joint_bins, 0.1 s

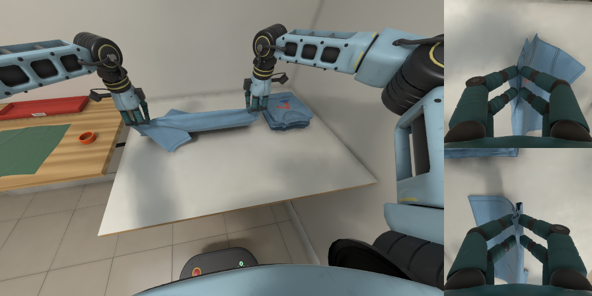R joints 118 33 -118 76 -69 80 35, 580 -210 935, 11 -1 -99, -99 -2 -11, 0, tips 19 -9 129, 19 7 128, -19 9 128, -19 -8 128. L joints 119 33 -119 78 -68 79 39, 573 199 935, 11 0 -99, 99 1 11, 1, tips 19 10 128, 19 -7 128, -19 -8 128, -19 9 128. Torso joints 581. Base. Camera 130 -13 1276, 63 -10 -77, -16 -99 0

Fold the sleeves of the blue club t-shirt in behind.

131 135 125 143 122 121 136 0 128 128 128 128 128 128 128 128 128 128 128 128 131 135 125 144 120 120 138 0 128 128 128 128 128 128 128 128 128 128 128 128 128 128 128 128
